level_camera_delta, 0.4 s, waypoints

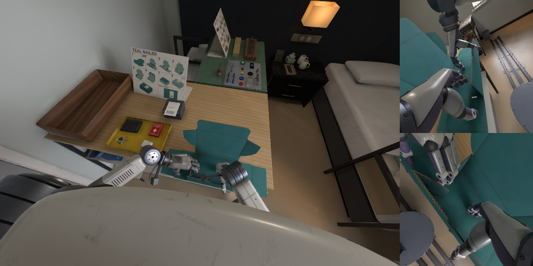R 104 685 167, 7 94 -33, -11 33 94, 96, tips 15 -13 123, 21 106 124, 4 106 126, -13 107 122, -28 104 102. L -61 676 202, 18 98 -8, -98 17 -10, 73, tips 15 -3 125, 20 -91 125, 4 -91 125, -13 -91 122, -28 -93 108. Base. Head 11 57. Camera 1602, 0 84 54, 100 0 0

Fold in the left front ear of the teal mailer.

R499515495492499500500t500502500i500500500m504516497r500500500l500500501 L489497507508476497501t500499500i500498500m500500501r500499500l500500500 B500500500
